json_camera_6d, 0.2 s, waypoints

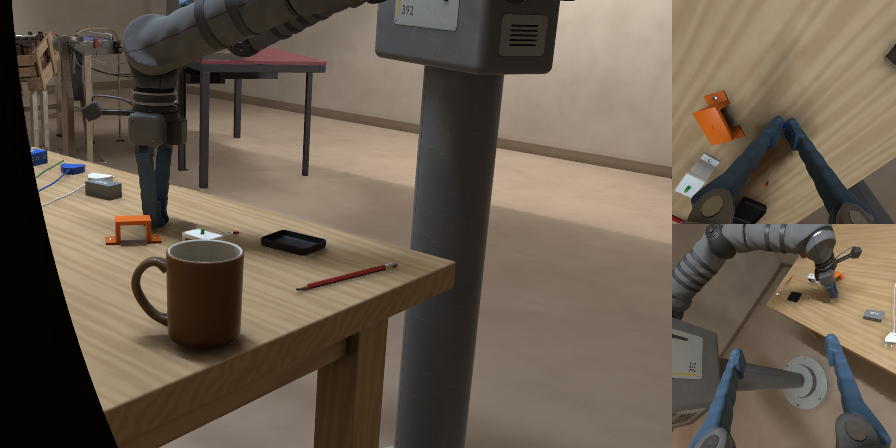R -208 -418 1538, 39 79 -48, -91 41 -7, 124. L -274 -11 1290, -6 96 27, 14 -26 95, 4. Camera 1169, 5 -96 -27
{"right": {"position": [-0.208, -0.418, 1.538], "rotation": [-0.145, -0.461, -0.876, -0.909, 0.411, -0.066], "gripper": 0.124}, "left": {"position": [-0.274, -0.011, 1.290], "rotation": [-0.988, -0.091, 0.121, 0.141, -0.262, 0.955], "gripper": 0.004}}

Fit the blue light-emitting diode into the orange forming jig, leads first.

{"right": {"position": [-0.208, -0.418, 1.538], "rotation": [-0.145, -0.461, -0.876, -0.909, 0.411, -0.066], "gripper": 0.124}, "left": {"position": [-0.274, -0.006, 1.291], "rotation": [-0.988, -0.091, 0.121, 0.141, -0.262, 0.955], "gripper": 0.007}}
